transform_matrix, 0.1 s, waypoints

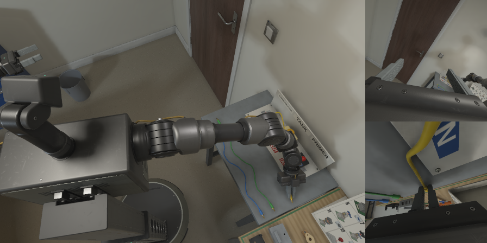R -86 -780 19, -67 0 -74, -1 -100 0, 10. L 535 206 518, 46 -88 -8, -83 -46 31, 110. Base. Camera -223 -325 1186, 46 -1 -89, -14 -99 -7
right matrix: 0.743 -0.006 -0.669 -0.086 -0.005 -1.000 0.004 -0.780 -0.669 0.000 -0.743 0.019; gripper: 0.010
left matrix: 0.311 -0.832 0.460 0.535 0.073 -0.462 -0.884 0.206 0.948 0.308 -0.083 0.518; gripper: 0.110
base: 0.000 0.000 0.000

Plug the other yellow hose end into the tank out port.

right matrix: 0.744 -0.015 -0.669 -0.085 -0.012 -1.000 0.010 -0.781 -0.669 0.001 -0.744 0.033; gripper: 0.000
left matrix: 0.311 -0.832 0.460 0.535 0.073 -0.462 -0.884 0.208 0.948 0.308 -0.083 0.518
base: 0.000 0.000 0.001
